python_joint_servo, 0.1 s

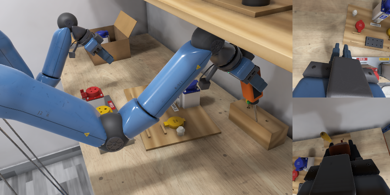R joints 6 41 93 5 -88 -5, 759 -265 237, 72 1 -69, 2 -100 0, 46. L joints 17 6 141 16 -111 -14, 482 278 158, 61 -8 -79, -14 -99 0, 15. Torso joints 681. Base. Camera 261 -756 614, 29 79 -54, 92 -38 -7
right.servo_j([0.098, 0.721, 1.623, 0.080, -1.540, -0.083])
right.gripper.move(0.046)
left.servo_j([0.299, 0.105, 2.464, 0.283, -1.940, -0.251])
left.gripper.move(0.015)
torso.move(0.681)
base.move(0.000, 0.000, 0.000)

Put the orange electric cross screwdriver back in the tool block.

right.servo_j([0.089, 0.790, 1.489, 0.073, -1.470, -0.082])
right.gripper.move(0.030)
left.servo_j([0.302, 0.104, 2.467, 0.285, -1.941, -0.251])
